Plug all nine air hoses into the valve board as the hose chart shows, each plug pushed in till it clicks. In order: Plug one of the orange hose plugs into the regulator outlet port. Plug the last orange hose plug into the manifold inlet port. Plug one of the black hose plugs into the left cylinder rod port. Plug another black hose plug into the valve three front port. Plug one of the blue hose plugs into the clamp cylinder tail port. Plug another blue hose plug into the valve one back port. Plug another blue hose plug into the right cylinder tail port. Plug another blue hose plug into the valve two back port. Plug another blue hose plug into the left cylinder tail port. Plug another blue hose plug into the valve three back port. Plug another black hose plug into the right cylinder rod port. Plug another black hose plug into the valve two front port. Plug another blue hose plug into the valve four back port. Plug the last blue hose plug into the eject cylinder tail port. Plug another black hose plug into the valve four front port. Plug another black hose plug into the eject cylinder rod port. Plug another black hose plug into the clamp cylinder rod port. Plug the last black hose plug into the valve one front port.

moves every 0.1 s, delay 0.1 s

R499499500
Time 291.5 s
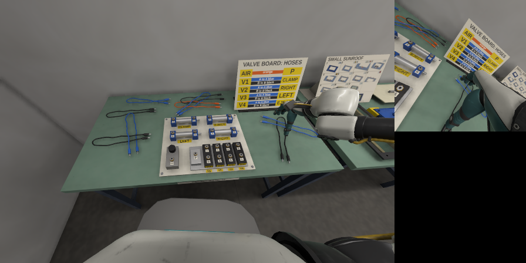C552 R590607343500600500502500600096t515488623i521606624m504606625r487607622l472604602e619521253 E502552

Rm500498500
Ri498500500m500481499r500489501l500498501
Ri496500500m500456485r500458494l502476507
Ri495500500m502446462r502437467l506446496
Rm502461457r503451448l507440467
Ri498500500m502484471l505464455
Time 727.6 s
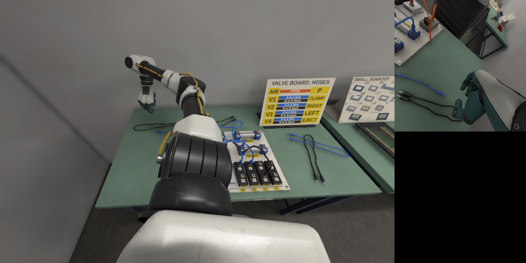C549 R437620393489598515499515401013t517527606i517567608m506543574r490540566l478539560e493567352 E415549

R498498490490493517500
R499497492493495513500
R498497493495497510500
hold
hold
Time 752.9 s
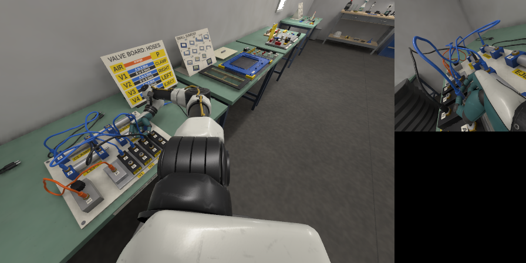C549 R440624342534534412407500464001t519535606i519558608m506545563r489543555l478542551e503576350 E415549

R504506499511500503500
R503507501
R503507501
R503507501t501519490
R503507502t501521487i504480485
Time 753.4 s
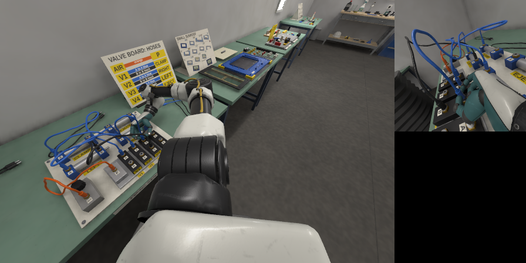C549 R441626342532547417407500464001t519535605i519558608m506545563r489543555l478542551e504569353 E415549

R504507502
R503506503
R502506503
R501505502
R500504502
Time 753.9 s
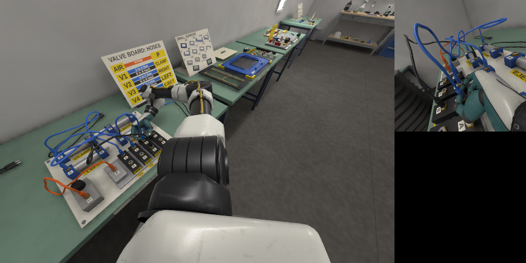C549 R441628342532547418407500464000t520537604i519559608m506545563r489543555l478542551e505571352 E415549

R501505501
R501505500
R502506500
R503507500
hold
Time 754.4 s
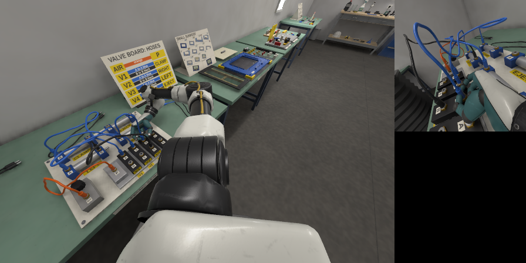C549 R441628342532547418407500464000t520537604i519559608m506545563r489543555l478542551e504572352 E415549

R502507501
R502505501t500518489i504478485
R502503501
hold
R502503501
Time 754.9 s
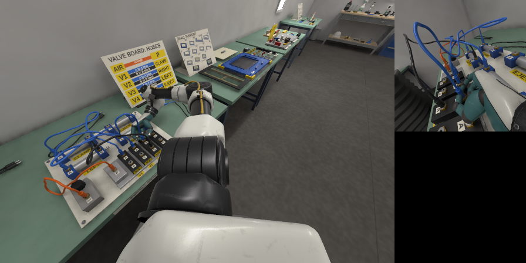C549 R441628342532547418407500464000t521537604i519559608m506545563r489543555l478542551e504571352 E415549

hold
hold
R501500500t500510495i502488493
R501498499t501500500i500499500
R501498498500500500500t500498500i500502500
Rt500496500i499503499
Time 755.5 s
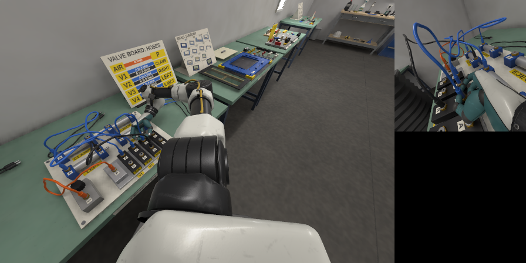C549 R441628342532547418407500464002t521536605i519561609m506545563r489543555l478542551e505570351 E415549

R501498499t499493501i499506499m500499503r500499502l500499501
R500495502t498492502m500499507r501497504l501497503
R498492505t497496502i499503500m500498507r500499504l500499504
R495489510i499500500m500500506r500498504l501499503
R493487516t499500500m500500504r500499506l501500505
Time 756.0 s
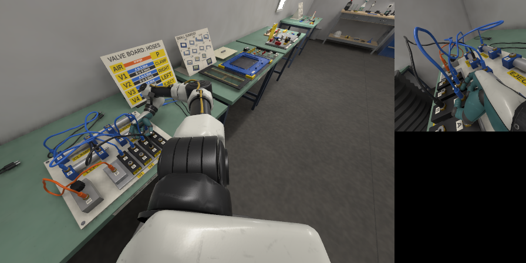C549 R440626344532547418407500464012t518528606i518567608m506543570r490541560l478540554e504570351 E415549

R491486521m500500503
R492488520m500500502r500501503l500500504
R494490515r500500502
R497494507
hold
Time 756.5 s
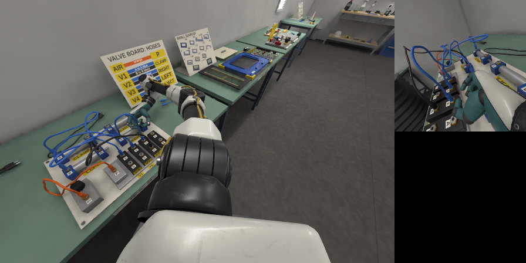C549 R436621354532547418407500464012t518528606i517566608m506543574r490540566l478539560e497577349 E415549

hold
hold
hold
R500490501t499494500i500505499
R498482504t497485506i498516507
R498479504t497482513i498519516
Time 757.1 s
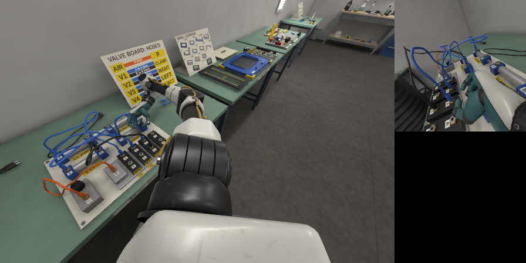C549 R436620354532547418407500464014t518527606i517568608m506543574r490540566l478539560e495578349 E415549

R499482502t499483515
R500488501t500489510i500507507
Rt500495504
hold
hold
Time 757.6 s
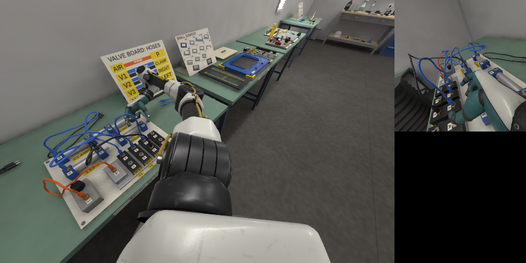C549 R435613357532547418407500464047t516504623i515589624m506543574r490540566l478539560e494575350 E415549

hold
hold
R502499497
hold
hold
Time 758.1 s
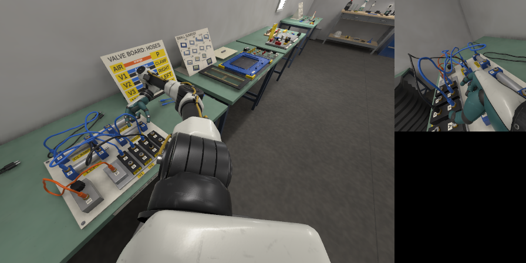C549 R435614357532547418407500464047t515504623i515589625m506543574r490540566l478539560e495575350 E415549

hold
B500501497
B502505487
B504511473
B506517460
B507521449
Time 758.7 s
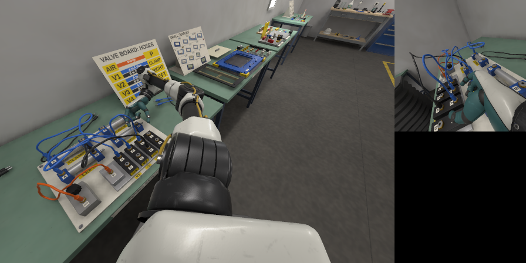C549 R435614356532547418407500464047t515504623i515589625m506544574r490540566l478539560e493574349 E415549

B509525440
B510528432
B511529427
B511530427
B511529429
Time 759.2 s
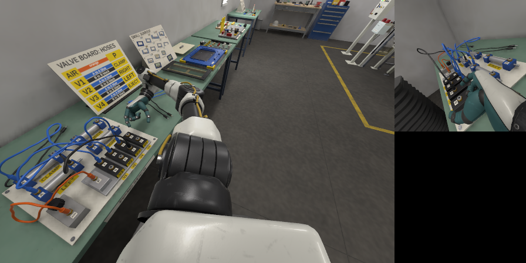C549 R435613357532547418407500464047t515504623i515589625m506544574r490540566l478539560e492575351 E415549

B510527433
B509524440
B507520449
B505515462
B504511474
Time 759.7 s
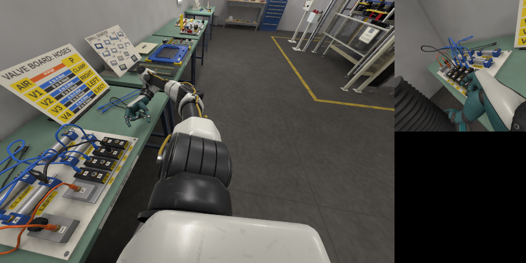C549 R435613357532547418407500464047t515504623i515589625m506544574r490540566l478539560e493575351 E415549

B502505488
hold
hold
hold
hold
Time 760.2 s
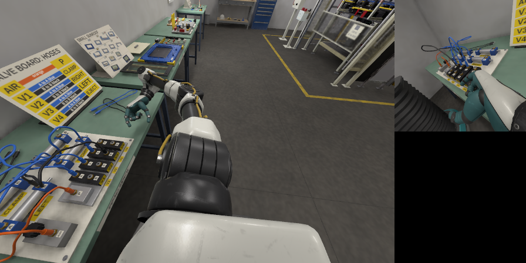C549 R435614357532547417407500464047t515504623i515589625m506544574r490540566l478539560e494575349 E415549

hold
R499497499503501496500
R498496502506502492500
R496495505508504488500
R495494507511505485500
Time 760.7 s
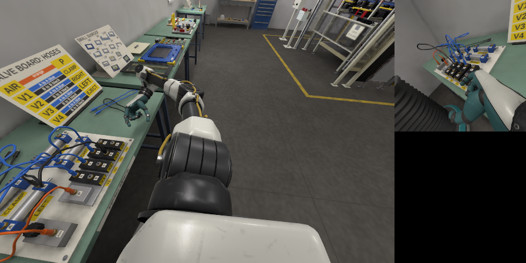C549 R434613358534549420406510466047t515504623i515589625m506544574r490540566l478539560e495574350 E415549

R494493509514508481500
R493492511516510479500
R493493512518512479500
R492494513519514480500
R493494514520516482500
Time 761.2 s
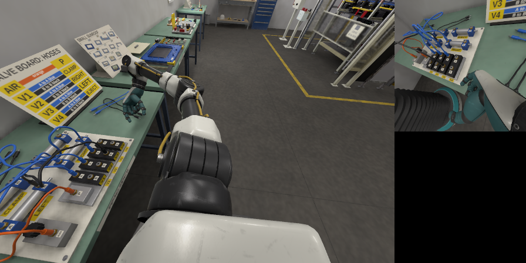C549 R431611365540557428413549491047t515504623i515589625m506544574r490540566l478539560e494570351 E415549

R493495513520517483500
R493495513520518485500
R492496514521519486500
R493496514522519488500
R493497513523520490500
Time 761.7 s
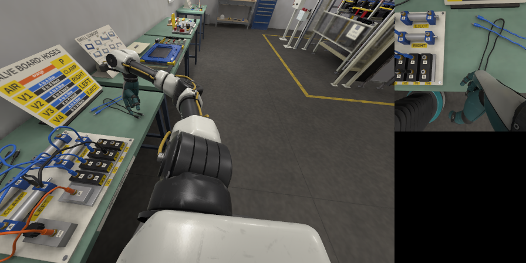C549 R426610374536571439436566540047t515504623i515589625m506544574r490540566l478539560e493570351 E415549

R494497512523520492500
R494498512523520494500
R494499511522520497500
R495500511523521499500
R497502511523521501500
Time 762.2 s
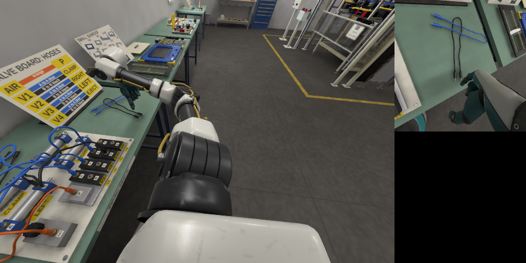C549 R422610382525589462467545583047t515504623i515589625m506544574r490540566l478539560e491576349 E415549

R498505510523521503500
R499508510523521506500
R499512510521521507500
R500520510517523506500
R500527509512524504500
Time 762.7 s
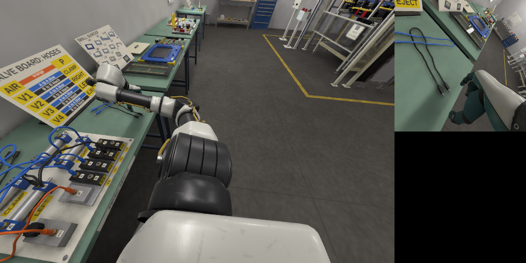C549 R419615390507600494503505600047t515504623i515589625m506544574r490540566l478539560e491586345 E415549

R499529506506522498500
R499526502500518493500
R498520498497513491500
R500513497496508491500
R501507497496505493500
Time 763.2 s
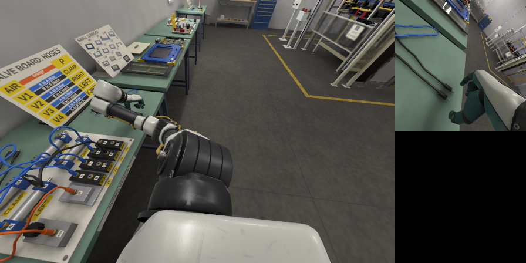C549 R419629392513599496536499593047t515504623i515589625m506544574r490540566l478539560e474601331 E415549

R501503497497503495500
hold
R501499498
hold
hold
hold
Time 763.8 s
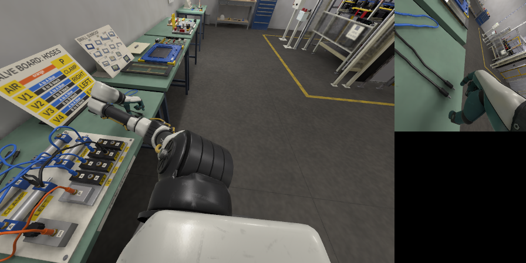C549 R419631392519598492539500592047t515504623i515589625m506544574r490540566l478539560e466600328 E415549

hold
R501498500
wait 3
R491499496
R481502494
R476504492500501500500
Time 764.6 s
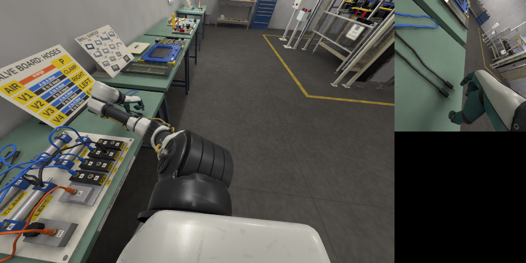C549 R416631391519598492539500592047t515504623i515589625m506544574r490540566l478539560e461599325 E415549

R478504492
R487508494
R497512497
R502511499
R501508499
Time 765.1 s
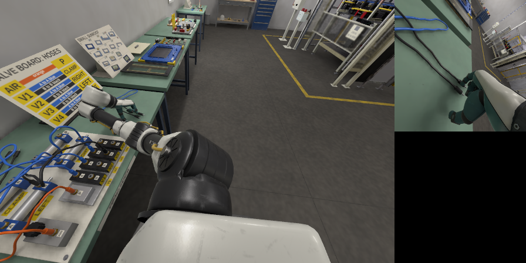C549 R409636389519598492540500592047t515504623i515589625m506544574r490540566l478539560e455597321 E415549

R500503497
R500499496
R499497494
R499498493
R498498492
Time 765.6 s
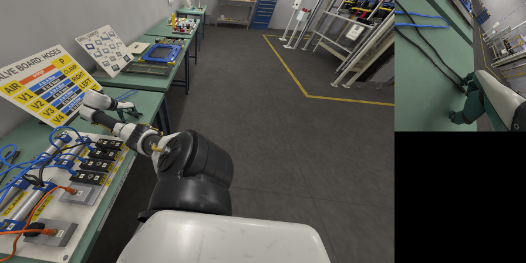C549 R409638388519598492540500592047t515504623i515589625m506544574r490540566l478539560e454598320 E415549

R498498492
R498498492
R498498492
hold
hold
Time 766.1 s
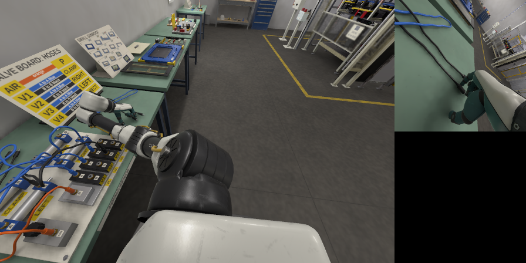C549 R407638385519598492540500592047t515504623i515589625m506544574r490540566l478539560e454600318 E415549

hold
R503500500t500501499i500498496
R504502502t501508493i501489483
R505504504t501512484i501489484
R505505505t501510485i501491489
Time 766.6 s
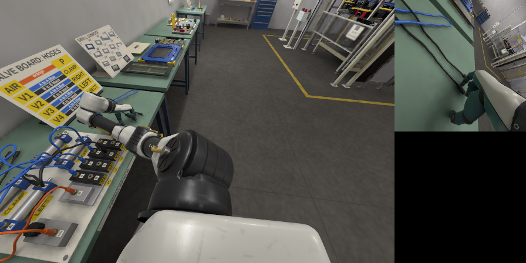C549 R408639385519598492540500592041t516507621i515583618m506544574r490540566l478539560e454600318 E415549

R505504504t500509491i501491498
R504502503501500501500t500509497i500495500
R504501503t500504499i500495500
R504500502t500501500i500496500
R504499502t501500500
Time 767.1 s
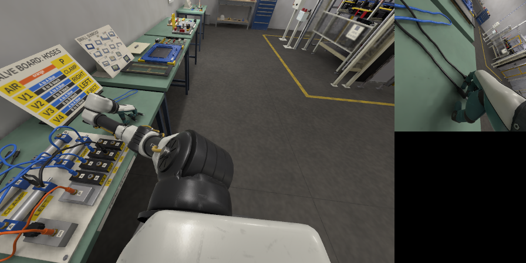C549 R410642388518598493540500592019t517523606i517569608m506544574r490540566l478539560e456600320 E415549

R503498503t500502500i500498500
R504497503500500501500t500504500
R504497503t500502500i501497499
R504498503t501508497i502491496m500500498r500500498l501500498
R503498502t500502499i500497499m499500500r500500499l501500500
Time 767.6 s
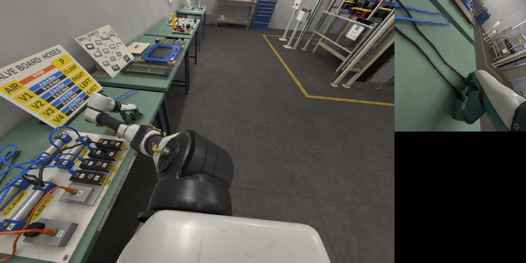C549 R411642390517598493540500592014t517526606i517566608m506544574r490540566l478539560e457600321 E415549

Rt500500501i499504502m500500501r500500501
Ri499506502r500500501
hold
hold
R500501497501505501500t500505500i500495500
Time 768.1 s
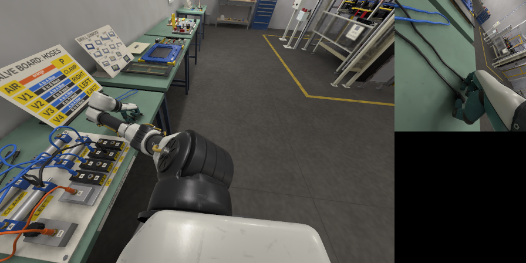C549 R411642391517598492540500592012t517528607i518566608m506543574r490540566l479539560e457600321 E415549

R499504496501509501500i500495500
R499502496500507500500i500495500
Ri500495501
R501499499500500500500t500501500i500496501
Rt500502500i500495501
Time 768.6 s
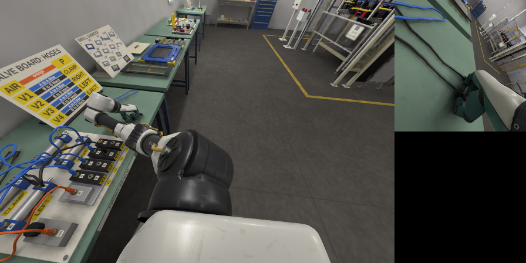C549 R411643390516598492548500588005t517532607i518561608m507543574r490540566l479539560e454598320 E415549

Rt501502498i501497498
R501500498t502511493i502490493m500500497r500500498l500500498
Rt503519488i504483488r500500497
Rt503520488i504482488m500500497r500500497l501500497
Rt502520489i504481488m500500497r500500497
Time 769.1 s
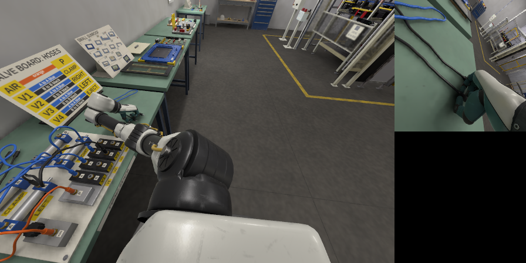C549 R410644390516598492548500588001t518535605i519557606m507544572r490540564l479539558e454598320 E415549

Rm500500497r500500497l501500498
R502497499m500500497r500500497l500500498
R501491500m500500497r500500497l500500498
R501482502t503517491i504482489m500500497r500501497l500500498
R502472505500497498500t502513493i503485491m500500497r500501497l500501498
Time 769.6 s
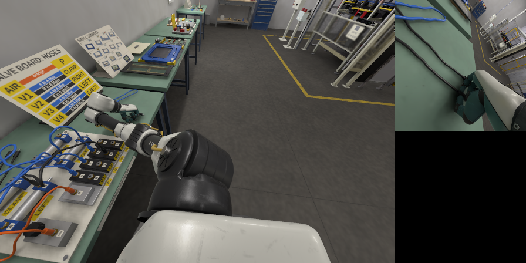C549 R411643390516598491548500588000t517536605i519557607m507544567r490540560l479539555e454598320 E415549

R503468506500492495500t502509496i502489494m500500497r500501497l500501498
R503472506501486490500t502507497i502490495m500500497l500501498
R503479506503482486500m500501498r499501499
R502486506504480484500t501509496i502489494r499502499l500501499
R502490506504479483500t501512494i503487492m500501500
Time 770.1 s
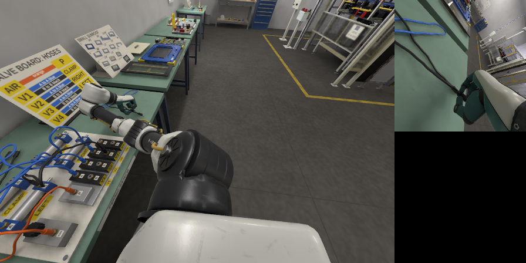C549 R412630394530595498530493595001t518534606i519557607m507544563r490541556l478541551e453595322 E415549

R501491505505479482500t501514493i503485491
R499490505506479483500t502516491i504484489
R497487505508479483500t502518490i504482488
R495484505509480483500t503520488i505480486
R492479505510480484500
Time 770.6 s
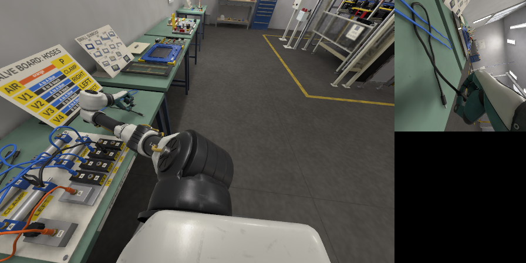C549 R412624399555580524487480597001t517535605i519557607m507545563r490543556l478542551e455600319 E415549

R490474506512480485500t503518490i504482488r500501500
R488469505513480486500t503519490i504482487
R485464505514479488500t503520489i505481486
R481460506515479489500
R479458506515479490500
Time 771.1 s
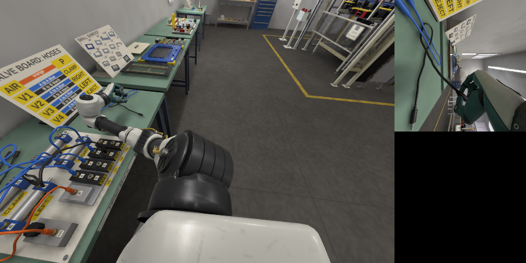C549 R405609403558554561447469579001t518535605i519557607m507545563r490543556l478542551e460604319 E415549

R476457507514480491500
R475459509513481492500
R473460510512481492500
R473461511512481492500
R473462512512481492500
